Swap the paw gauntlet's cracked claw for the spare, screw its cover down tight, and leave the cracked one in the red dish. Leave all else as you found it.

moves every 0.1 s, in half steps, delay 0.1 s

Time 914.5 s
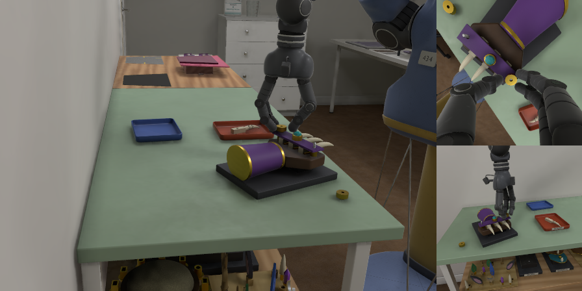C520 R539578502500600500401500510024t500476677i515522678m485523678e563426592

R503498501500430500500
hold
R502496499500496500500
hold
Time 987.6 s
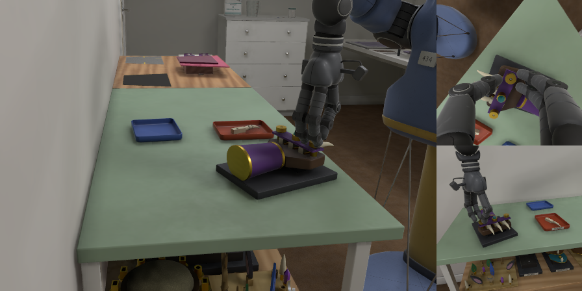C520 R554574477500600500436500423028t500474677i515524678m485525678e537461582

R502478499e520468503
hold
R502498499
hold
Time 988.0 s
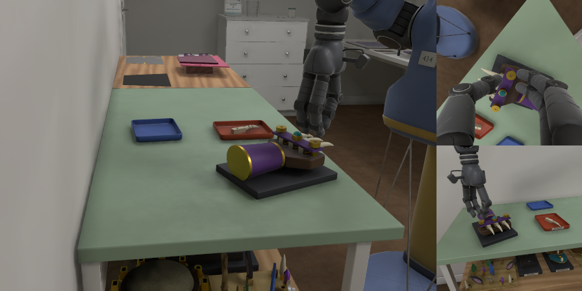C520 R554570477500600500436500423028t500474677i515524678m485525678e540456583

Rt500499500i500501500
Rt500490504i500510503m500509503
Rt500472507i500531506m500530506
Rt500448503i500549503m500549503
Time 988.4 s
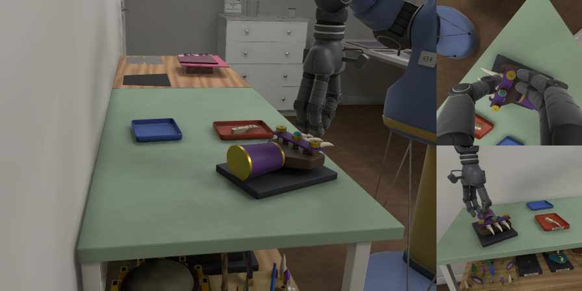C520 R554570477500600500436500423037t500470679i515529680m485529680e539456583

Rt500448498i500551498m500551498
Rt500459493i500539494m500538494
Ri500522495m500523495
Ri500510497
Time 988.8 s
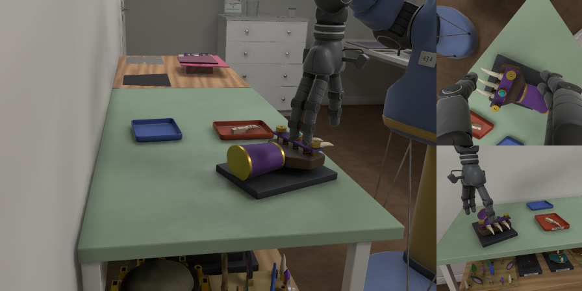C520 R554570477500600500436500423148t500413678i515584680m485583680e539456583

hold
Rt500504500i500499498m500498499
Rt500510502i500490502m500490502
Rt500532508i500472507m500472507
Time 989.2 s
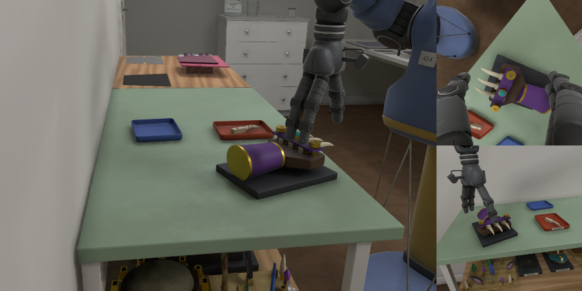C520 R554570477500600500436500423152t500411677i515588678m485589678e539456583

Rt500536508i500472506m500472506
Rt500532506i500472505m500472505
Rt500520501i500471501m500471501
Rt500512499i500475499m500475499
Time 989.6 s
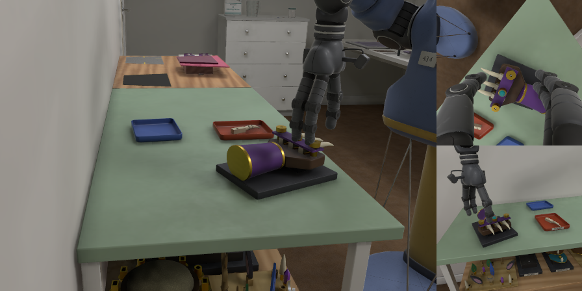C520 R554570477500600500436500423088t500447685i515558685m485558685e539456583

Rt500510498i500480498m500480498
Rt500511497i500486497m500486497
Rt500513495i500489496m500489496
Rt500514494i500491496m500491496
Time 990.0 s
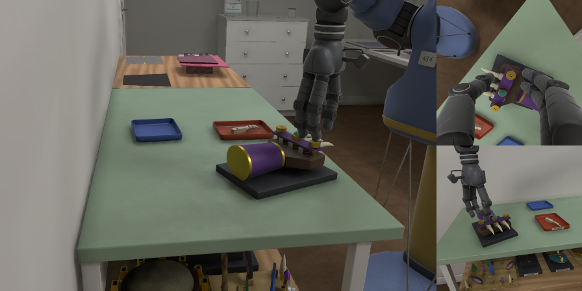C520 R554570477500600500436500423050t500461683i515533683m485533683e539456583

Rt500511495i500493496m500493496
hold
R502500499500496500500t500489496i500514495m500513495
R502506499500476500500t500488490i500510482m500509482
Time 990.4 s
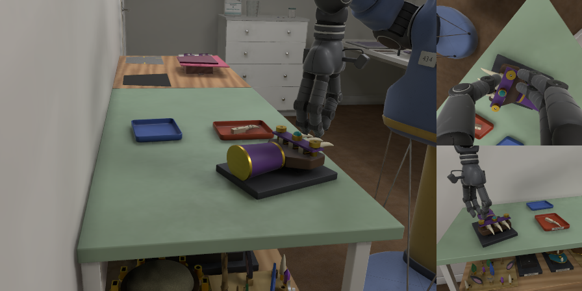C520 R554570477500600500436500423029t500473677i515525678m485525678e539456583

R501512497500454500500t500492484
R501516497500438500500t500500485i500499487m500500487e509494490
R499518498500434500500t500505490i500493495m500494495e511492489
R501516497500436500500i500491499m500491499e509494490
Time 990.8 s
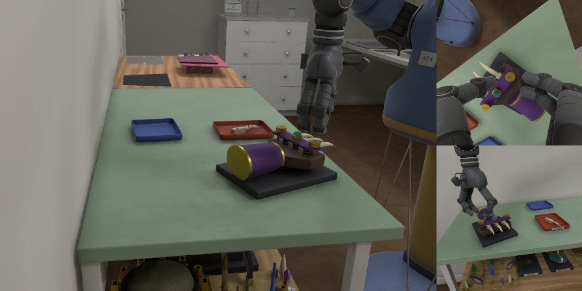C520 R553573477501600500468500405045t500465661i515533661m485533661e541455581

R502514499500446500500t500503499i500495500m500495500e505496491
R502508499500470500500t500504500i500496500m500496500
R504502498498490501500t500506500
Rt500503498i500494498m500494498
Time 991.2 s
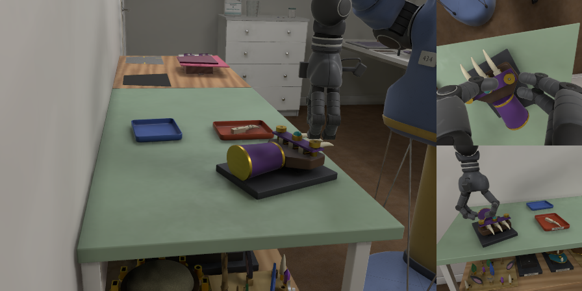C520 R553576477500600500499500400033t500470659i515525660m485526660e542454581

Rt500502500i500499500m500499500
Rt500504498i500496498m500496498
R502498499t500511496i500492497m500492497
Rt500501501i500502501m500501501
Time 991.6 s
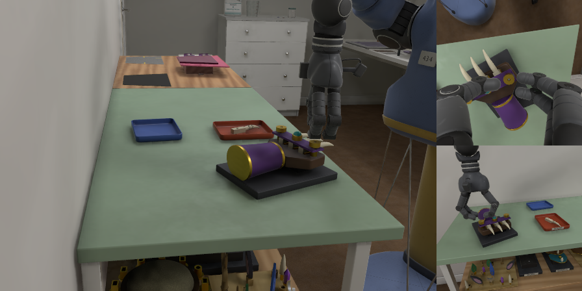C520 R553576477500600500499500400025t500475657i515522659m485522659e542454581

hold
hold
R501506502m500503501
R500518504t500499500
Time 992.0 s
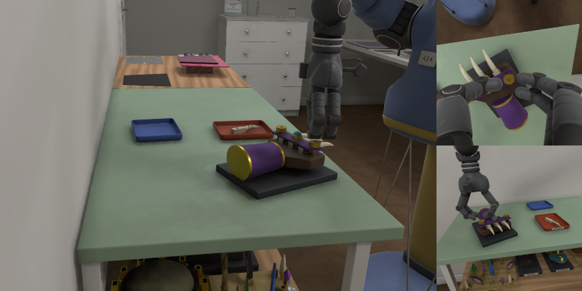C520 R553576477500600500498500400026t500475659i515524660m485523660e542454581

R499526503498500501500
R501526502496500500500
R503520501
R504512500
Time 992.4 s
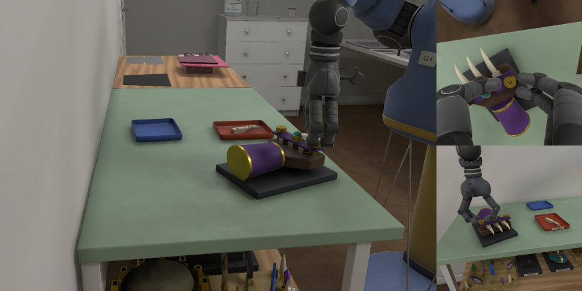C520 R552582477500600498498498400027t500475659i515524660m485524660e539458582

R504504498
R504500498
hold
hold
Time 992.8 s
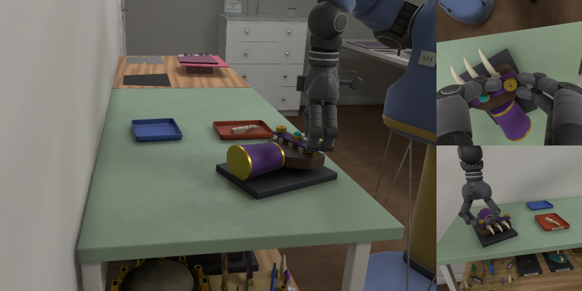C520 R553583477500600498498498400027t500475658i515524660m485524660e538458582

Rt500505500i500495500m500495500
hold
Ri500495500m500495500
Rt500503501i500495500m500495500
Rt500498500i500495500m500495500
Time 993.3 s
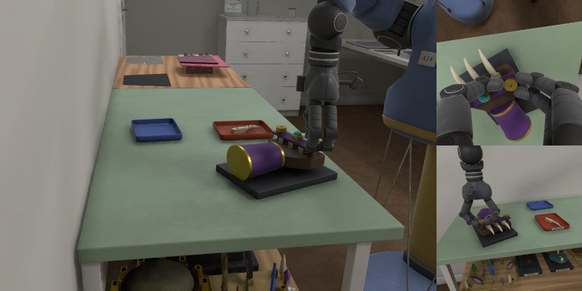C520 R553583477500600498498498400017t500479658i515519660m485519660e538458582

Ri500495500m500498500
Rt500504497i500496497m500495497
R503498501500502500500t500513494i500492495m500491495
R503498501t500517491i500487492m500487492
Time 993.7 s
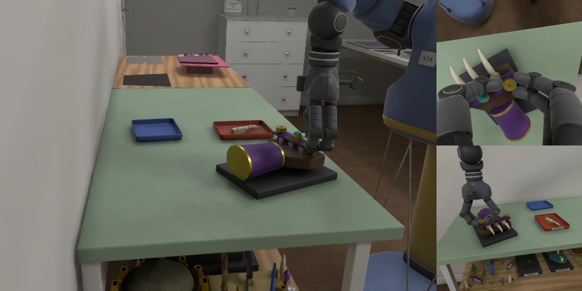C520 R553583477501600498498498400014t500480657i515516659m485516660e538459582

R502496499498504501500t500513493i500490494m500489494
R502496499499508503500t500513493i500488494m500487494
R502496499501512502500i500489495e501502497
R502496499500524500500
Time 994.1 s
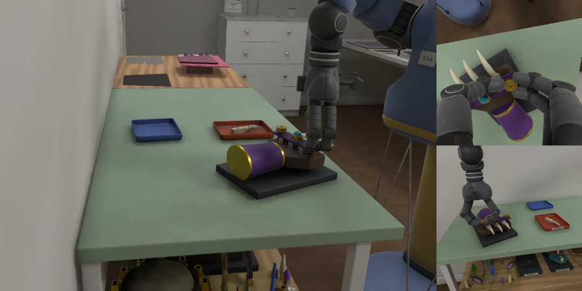C520 R553583477500600497493497400012t500481657i515515659m485516659e538459582

R502496499500536500500t500514493i500489495
R502496499500540500500t500516491i500488493m500485492e492514497
R502496499500540500500
R502496499500540500500
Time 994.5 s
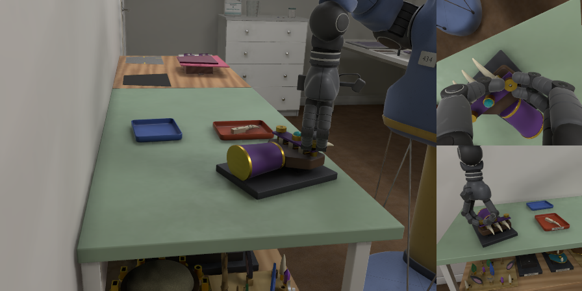C520 R553583477499600497466497406011t500481657i515514659m485516660e537461582

R502496499500540500500i500488494
R502498499500532500500e498510494
R502496499500520500500
R502496499500514500500
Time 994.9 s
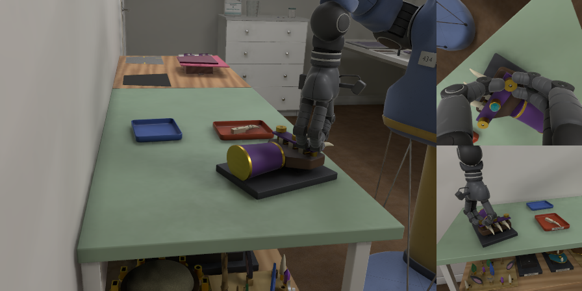C520 R553583477499600497447497416011t500481657i515514659m485516660e536463582

R502498499500514500500
R502496499500516500500
R502496499500516500500
R502496499500516500500
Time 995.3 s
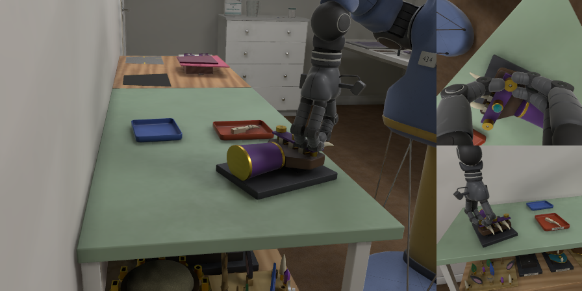C520 R553583477499600498438497421011t500481658i515513659m485516660e535464582

R502498499500496500500
hold
hold
hold
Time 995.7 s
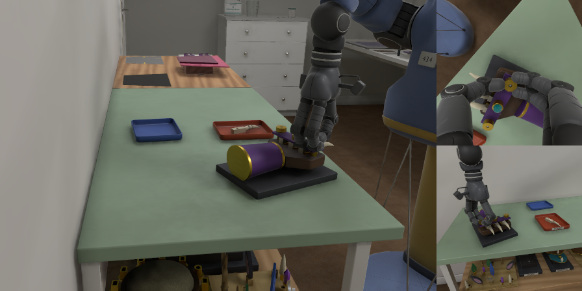C520 R553583477499600497440497420012t500481658i515514659m485517660e535464582

hold
Rt500509495i500494497m500491496
Rt500501500i500499500m500499500
Rt500499500i500501500m500501500
Rt500498500i500503500m500502500
Rt500497499i500504499m500503499
Rt500494500i500509499m500506499
Rt500494501i500509500m500507500
Rt500497501m500505501
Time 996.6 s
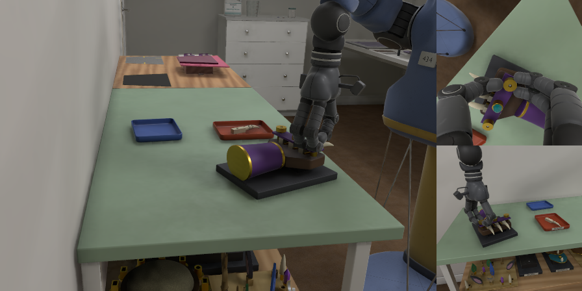C520 R553583477499600498440497420023t500476658i515520659m485521659e535464582

Ri500503501m500502500
Ri500500501
Rm500499500
Rt500500501
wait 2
R504484498
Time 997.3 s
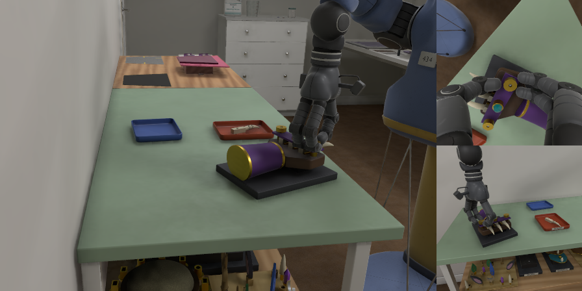C520 R553583477499600498440497420027t500474659i515524660m485524660e535464582

R502470499500496500500
R501464502500478500500e512474508
R500468504500458500500t500501500
R499474509500440500500
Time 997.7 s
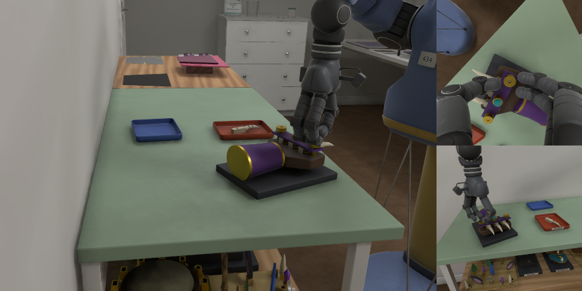C520 R553578477499600497449497414028t500474659i515524660m485524660e538459584

R496482512500430500500e512476513
R492490516502426499500e513474512
R490492517502424499500e511476511
R492492516500426500500e509478511
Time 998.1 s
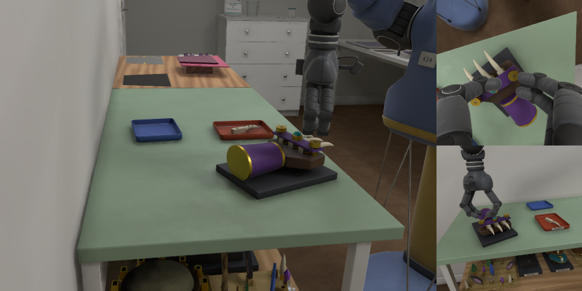C520 R551575480501600498498498400027t500475659i515524660m485524660e540453587

R492494516500426500500e511478511
R490496519500424500500e513480510
R492496516500424500500e514480507
R492496516501426502500e515478505
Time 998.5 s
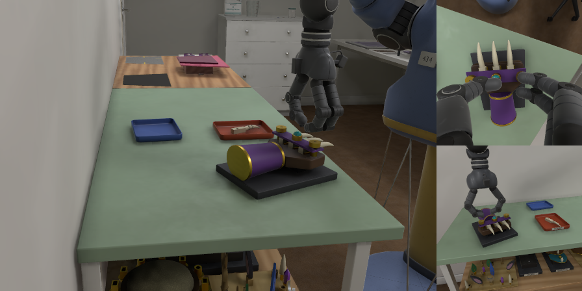C520 R549574484502600498552498415027t500475659i515524660m485524660e543447590

R492498518501426502500e515478505
R492496516500424500500e515478505
R490496517500424500500e517478504
R490498517500424500500e519478503
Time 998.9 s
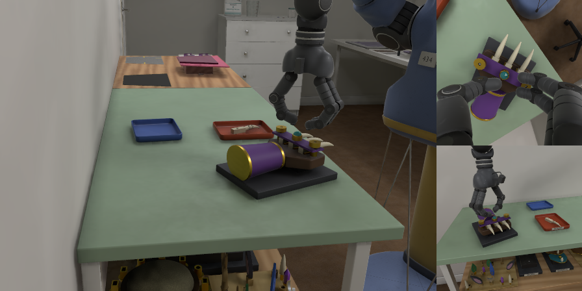C520 R546574488502600499590498456027t500475659i515524660m485524660e547441591

R492498518501424502500
R492498518501424502500e497498510
R492496518500424500500e488506513
R490500519500426500500e479516517
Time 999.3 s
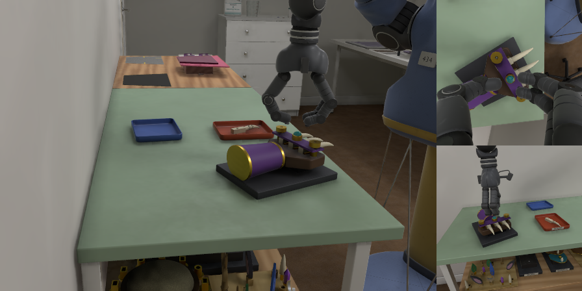C520 R544574492501600500599499511027t500475659i515524660m485524660e548439594

R490498517500426500500e486510514
R492498516500424500500e490508513
R493496516501424502500e486510514
R492498518501424502500e493504514
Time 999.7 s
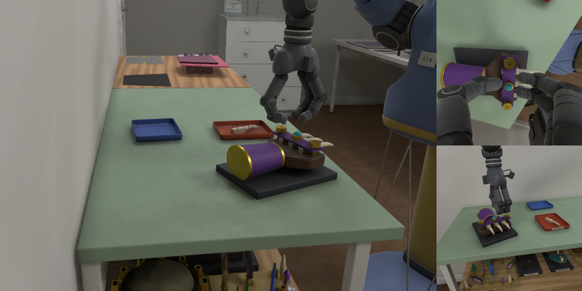C520 R542574496501600500578499562027t500475659i515524660m485524660e546441597

R490500519500424500500e492504516
R492500518500426500500e486510519
R492502516500428500500e489508515
R494506511500434500500e483516511
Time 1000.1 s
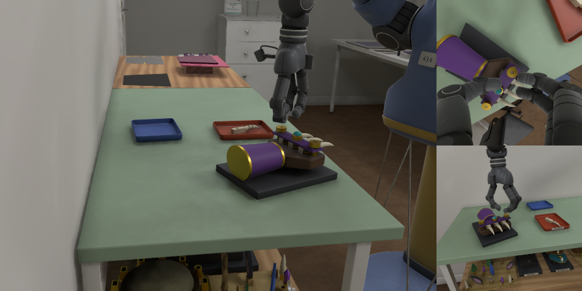C520 R539575500500600500534500594027t500475659i515524660m485524660e544441601

R499506507500444500500e480520510
R502504504500468500500
hold
hold
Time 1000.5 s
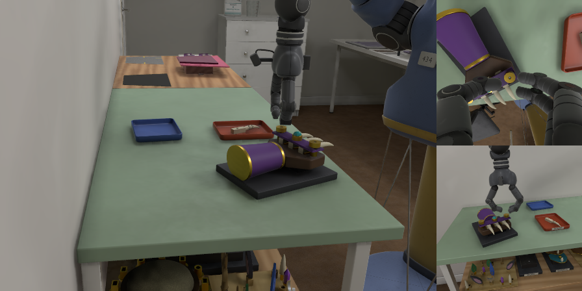C520 R538576501500600500501500600027t500475659i515524660m485524660e542443603

R502498499500500500500
R502498499
hold
hold
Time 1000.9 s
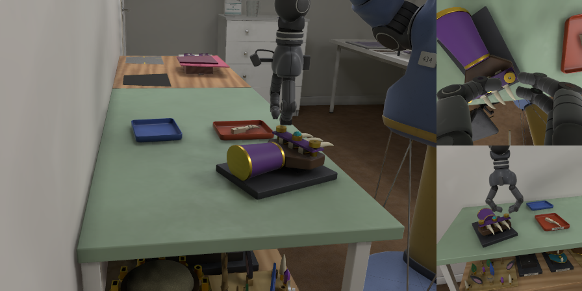C520 R538576501501600500501500600027t500475659i515524660m485524660e542443603

R502506499
R499518498503500501500
R499526498
R499526498503500501500
